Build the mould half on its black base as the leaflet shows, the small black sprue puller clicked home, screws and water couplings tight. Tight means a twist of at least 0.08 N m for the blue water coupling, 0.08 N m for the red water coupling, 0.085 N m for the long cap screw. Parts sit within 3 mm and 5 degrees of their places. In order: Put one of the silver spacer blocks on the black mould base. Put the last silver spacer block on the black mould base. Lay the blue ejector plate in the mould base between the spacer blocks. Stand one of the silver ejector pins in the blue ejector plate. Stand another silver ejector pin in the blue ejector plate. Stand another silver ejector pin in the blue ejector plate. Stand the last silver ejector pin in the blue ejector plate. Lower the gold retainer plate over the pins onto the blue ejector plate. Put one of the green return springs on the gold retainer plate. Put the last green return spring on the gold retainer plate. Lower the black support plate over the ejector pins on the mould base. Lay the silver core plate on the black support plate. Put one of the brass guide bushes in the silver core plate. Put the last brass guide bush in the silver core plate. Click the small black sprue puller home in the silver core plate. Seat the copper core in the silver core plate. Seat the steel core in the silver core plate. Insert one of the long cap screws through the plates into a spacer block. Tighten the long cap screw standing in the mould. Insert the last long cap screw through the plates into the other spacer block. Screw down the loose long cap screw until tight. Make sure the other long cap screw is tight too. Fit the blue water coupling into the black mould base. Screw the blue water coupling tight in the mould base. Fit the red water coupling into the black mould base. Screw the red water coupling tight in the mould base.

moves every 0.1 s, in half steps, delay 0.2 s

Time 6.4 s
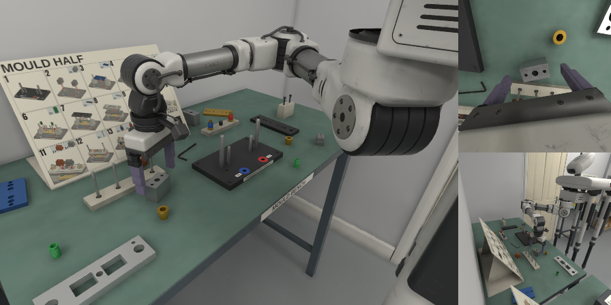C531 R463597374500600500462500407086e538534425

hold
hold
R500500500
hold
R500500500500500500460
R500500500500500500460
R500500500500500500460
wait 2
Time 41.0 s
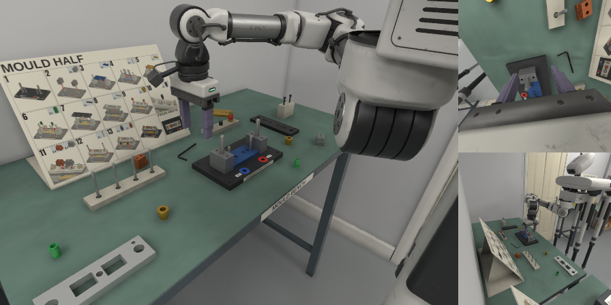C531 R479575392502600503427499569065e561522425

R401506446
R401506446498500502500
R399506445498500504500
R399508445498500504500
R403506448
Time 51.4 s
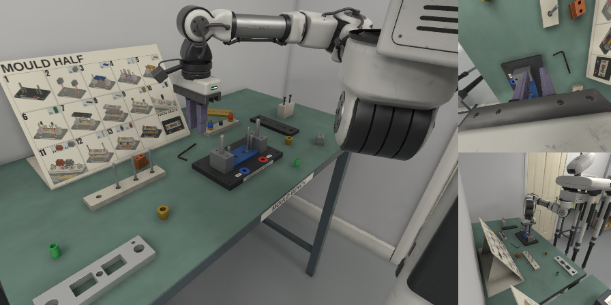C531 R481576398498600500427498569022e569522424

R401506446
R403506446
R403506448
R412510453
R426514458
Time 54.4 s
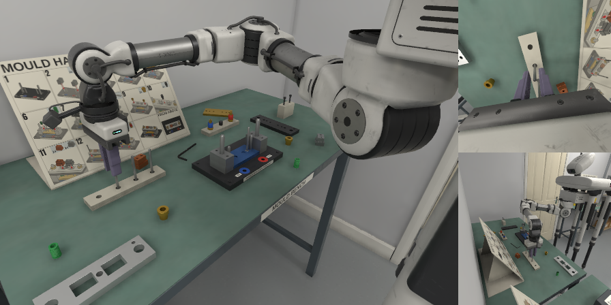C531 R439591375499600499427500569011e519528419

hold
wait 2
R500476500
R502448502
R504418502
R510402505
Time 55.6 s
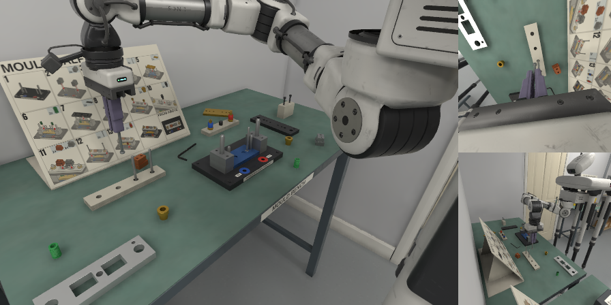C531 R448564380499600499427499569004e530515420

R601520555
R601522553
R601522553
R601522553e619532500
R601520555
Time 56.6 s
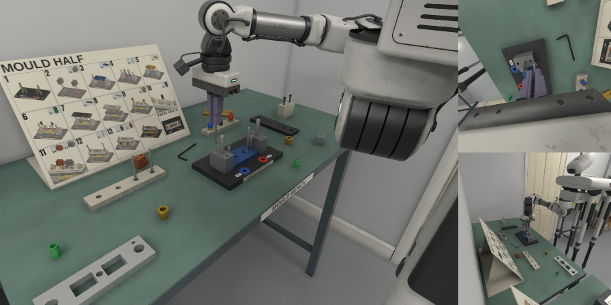C531 R497573406499600500427499569004e583525421

R565544535
R538542520
R517532510
R504518502
R500508500
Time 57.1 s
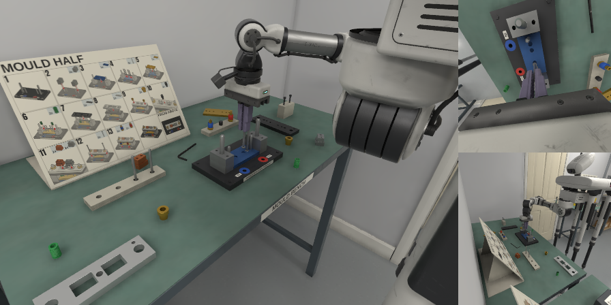C531 R514583416500600501427499569004e604533412

hold
hold
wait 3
R496502502493500493500
R494504503485500486500
R491506505482500482500
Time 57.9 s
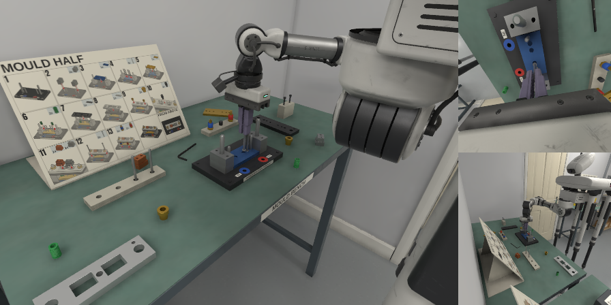C531 R514584416501600500427501569004e603534413

R491508507484500484500e462480520
R495506506491500491500e477474510
R498504502496500496500e490474503
R498502502e494484501
R498502504502500502500
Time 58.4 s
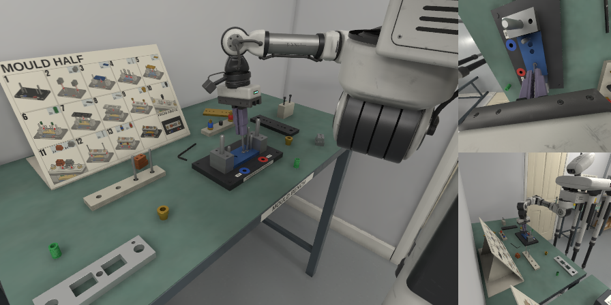C531 R512586417512599489428517568004e595529417

R500502500507500509500
R505500494514500516500
R509502493518500518500
R509504491516500518500
R505502494511500513500
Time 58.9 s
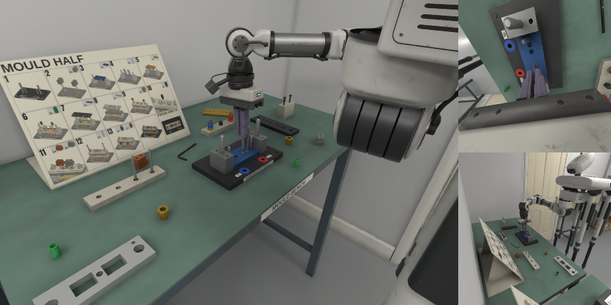C531 R512586416506600495427508568004e598528415

R502500498
R500500500500500500500
hold
R500500500500500500510
R500500500500500500509
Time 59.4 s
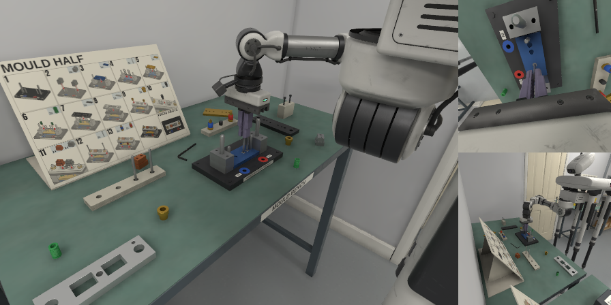C531 R513587415499600501427499569004e605530411

hold
hold
hold
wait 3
R500478500500500500509
R496456498
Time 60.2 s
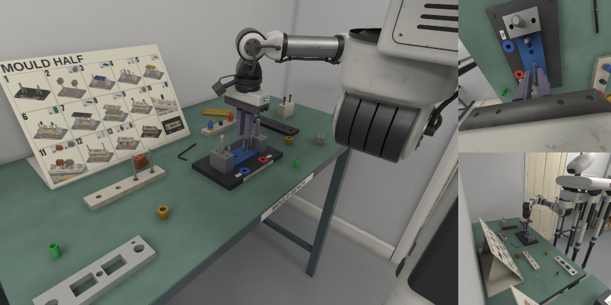C531 R513587415499600501427499569013e605530411

R473444487
R446450474
R419466464
R406484458
R400498454
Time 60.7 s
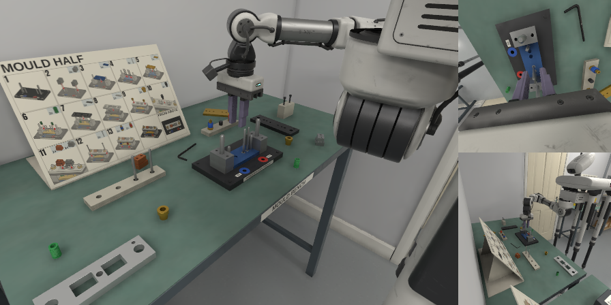C531 R504575411499600501427499569022e595523416

R402504454
R402506454498500502500
R400508454
R400508454
R402508454
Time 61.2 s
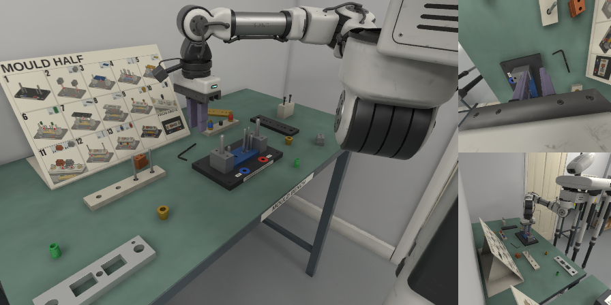C531 R481576400499600500427500569022e572520423

R402508454
R404508454
R412510459
R427514466
R452518477
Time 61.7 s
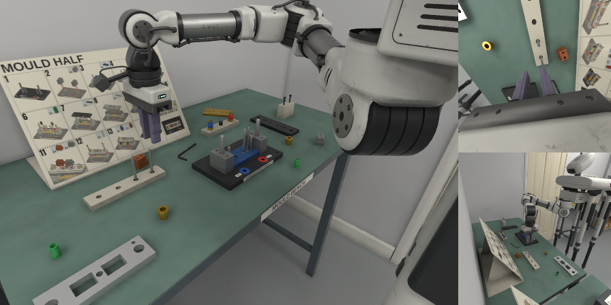C531 R454578387499600499427500568022e538519423

R475520487
R490514497
R496506500
hold
hold
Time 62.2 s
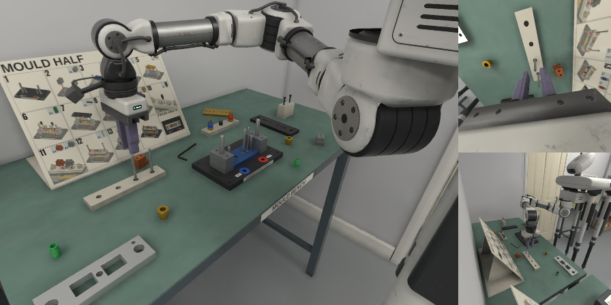C531 R447582383499600499427500569022e530521422

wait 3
R500516498
R500532498
R500540498
R500536500
R500526500
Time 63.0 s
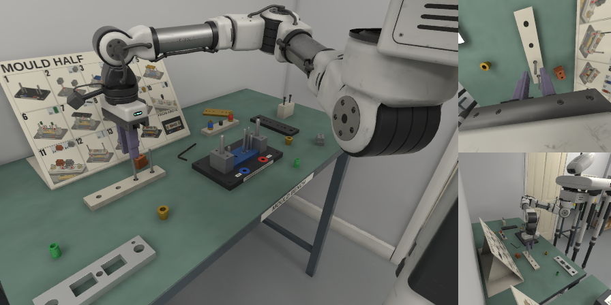C531 R447586383499600499427500568022e530522422

R500518500
R500510500
hold
hold
hold
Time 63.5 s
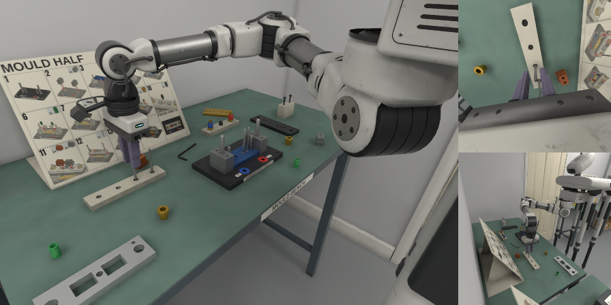C531 R447591383499600499427499569022e529525422

R500500500498500500478
hold
hold
hold
hold
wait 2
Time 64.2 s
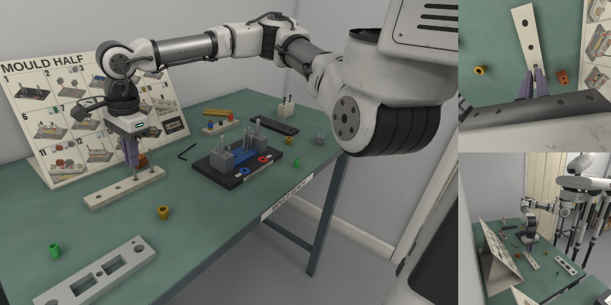C531 R447591383499600498427500569005e530525422

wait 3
R502476500
R508452503
R533438511
R560440524
R585452535
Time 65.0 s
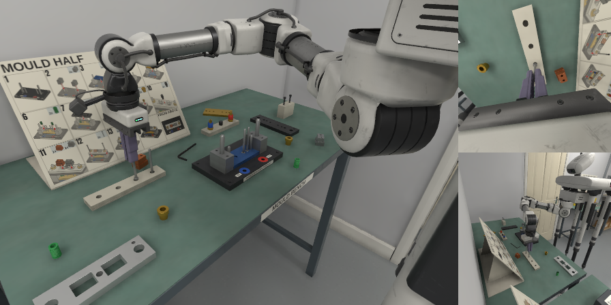C531 R447587383499600498427500568004e531523422

R598466540e607492511
R602474543
R602476543
R604476543
R604476543
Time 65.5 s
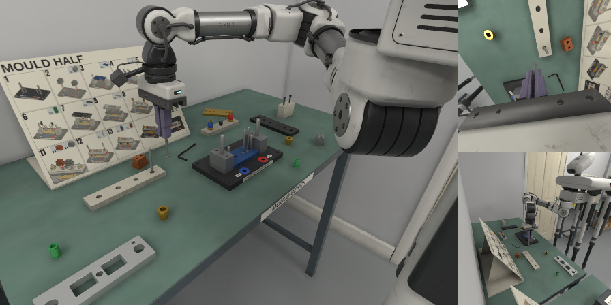C531 R468575392498600499427499568004e554519425

R604476543
R602480543
R596502540502500498500
R585530535
R560558524
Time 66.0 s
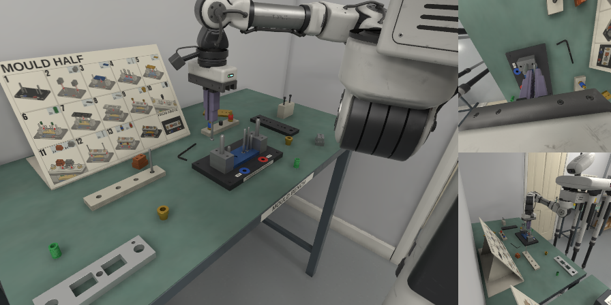C531 R494569403498600499427499568004e585519420

R531570513
R512562505
R504542502
R500520500
hold
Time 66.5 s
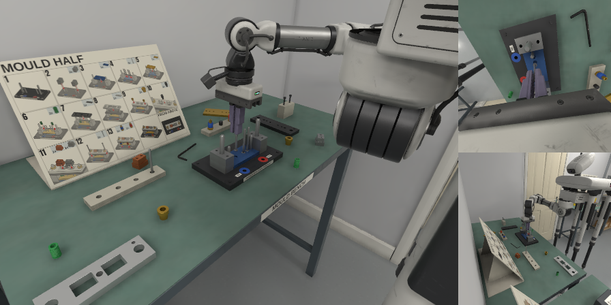C531 R508582409499600500427499569004e599527415

hold
R500500500
hold
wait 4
R496500504493500493500
R491502507485500486500
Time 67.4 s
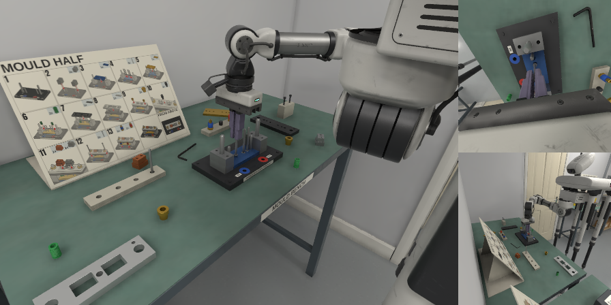C531 R508585409499600500427499569004e599528415

R491504507482500482500
R493506505486500482500
R496506504491500489500
hold
R498504504
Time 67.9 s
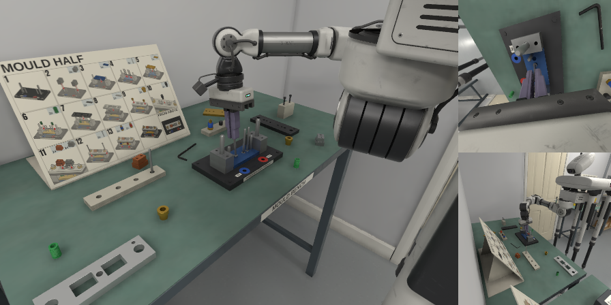C531 R506586410511599489428516568004e591528418

R498502504502500502500
R500502500507500507500
R504500496514500516500
R509502493518500520500
R509504491516500520500
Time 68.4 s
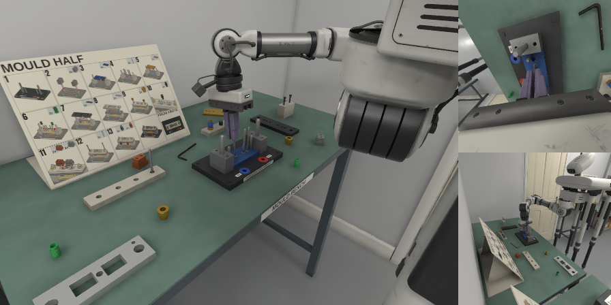C531 R506586410507599492428511568004e593528418

R505504494511500511500
hold
R500500500
hold
R500500500500500502510
